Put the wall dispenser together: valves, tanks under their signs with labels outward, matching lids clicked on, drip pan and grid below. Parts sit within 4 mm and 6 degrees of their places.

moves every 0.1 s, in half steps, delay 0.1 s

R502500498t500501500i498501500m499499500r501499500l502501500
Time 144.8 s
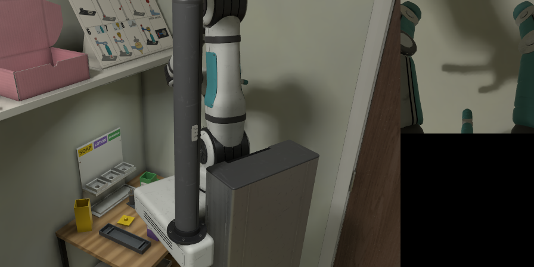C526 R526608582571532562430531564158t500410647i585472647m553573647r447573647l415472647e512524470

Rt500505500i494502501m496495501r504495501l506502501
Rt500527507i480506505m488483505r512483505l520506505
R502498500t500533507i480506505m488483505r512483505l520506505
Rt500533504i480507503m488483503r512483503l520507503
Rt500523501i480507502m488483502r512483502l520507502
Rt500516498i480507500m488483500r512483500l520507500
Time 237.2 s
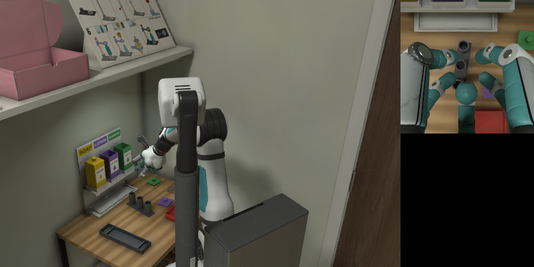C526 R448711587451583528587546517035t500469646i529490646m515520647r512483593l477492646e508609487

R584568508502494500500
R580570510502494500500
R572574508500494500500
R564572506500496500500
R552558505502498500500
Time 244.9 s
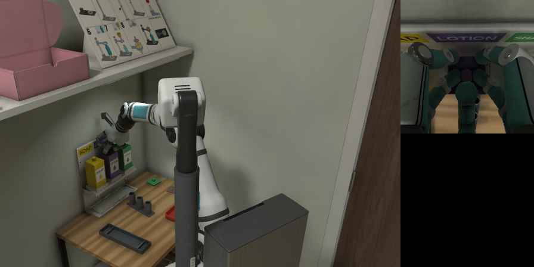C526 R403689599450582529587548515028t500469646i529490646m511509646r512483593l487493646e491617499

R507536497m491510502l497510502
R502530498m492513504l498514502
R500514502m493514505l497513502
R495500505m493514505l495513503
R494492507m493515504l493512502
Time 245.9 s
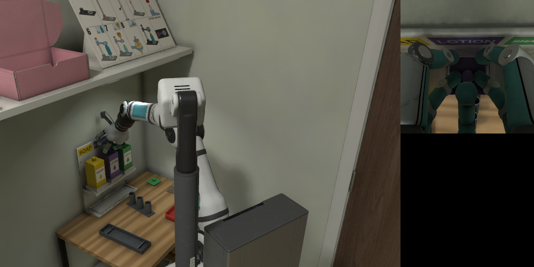C526 R403688600450582528587547515029t500469646i529490646m509513648r512483593l484495648e490618499

Rl508499495
Rm505507500l493496499
Rm503508500l492499500
Rm501510500l490501500
Rm504510501l494502501
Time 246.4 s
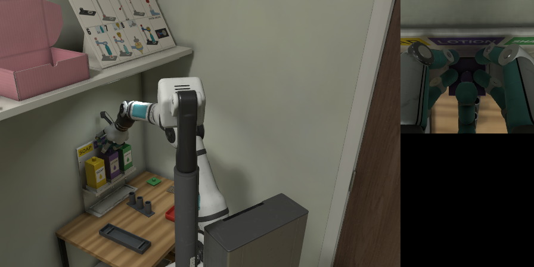C526 R403688600450582528587547515031t500469646i529490646m512514645r512483593l480489645e490618499

Rm503505501l498502501
Rm502502502
Rl501501501
Rl501501500
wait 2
R511474494
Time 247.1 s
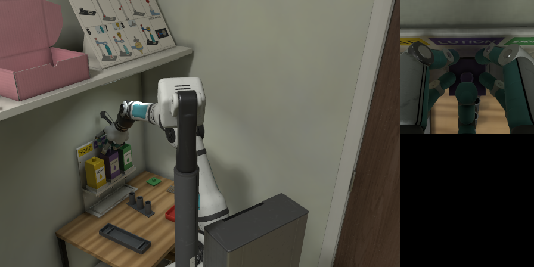C526 R403688600450582528587547515035t500469646i529490646m515520647r512483593l477492647e490618499

R526458492m500499500
R556476498500502500500
R580516508500504500500
R591542516500504500500
R590554518500504500500
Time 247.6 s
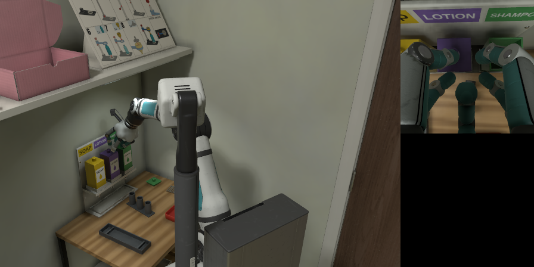C526 R418687601451582529587547513035t500469646i529490646m515520647r512483593l477492647e497614495

R587562521500506500500
R585564523500506498500
R580568528500506498500
R572572535502506498500
R563576541502506500500
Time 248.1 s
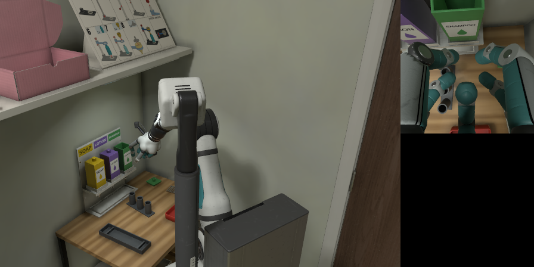C526 R440706608453582532588547509035t500469646i529490646m515520647r512483593l477492647e502615500

R556578545500506500500
R546580551500506498500
R539582554502506498500
R535580553502506500500
R530576550502506500500
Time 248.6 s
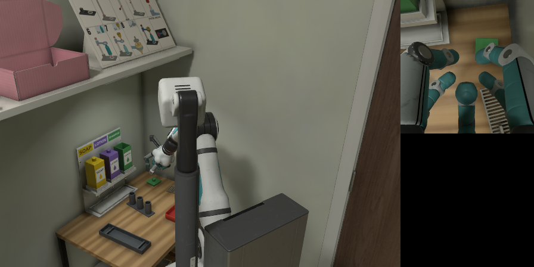C526 R451726621455582535588547505035t500469646i529490646m515520647r512483593l477492647e502622512

R524560540
R516542528
R511520515
hold
hold
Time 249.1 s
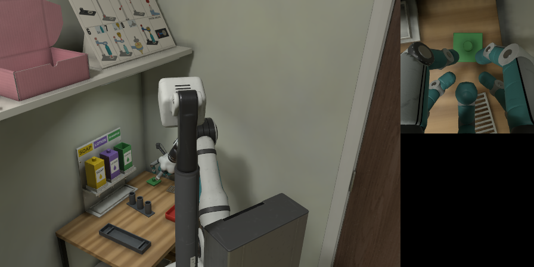C526 R456739630455582536588547504035t500469646i529490646m515520647r512483593l477492647e502632523

hold
hold
hold
R498498498
hold
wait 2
